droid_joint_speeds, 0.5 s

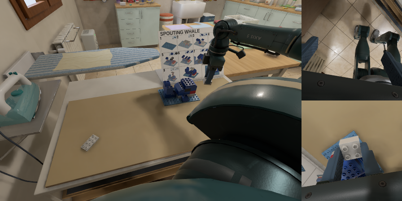R joints 66 108 -70 94 -83 86 -47, 272 -613 962, 1 0 -100, -57 82 0, 31. L joints -6 121 33 125 -50 91 -133, 301 282 1125, 0 0 -100, 0 -100 0, 110. Torso joints 374. Base. Head -45 43. Camera 88 -59 1308, 52 -52 -68, -71 -71 0

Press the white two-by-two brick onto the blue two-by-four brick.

[-0.03, -0.48, 0.22, -0.26, -0.18, 0.19, -0.42, 0.82, 0.00, 0.00, 0.00, 0.00, 0.00, 0.00, 0.00, 0.00, 0.000, 0.000, 0.000, 0.000, 0.00, 0.00]
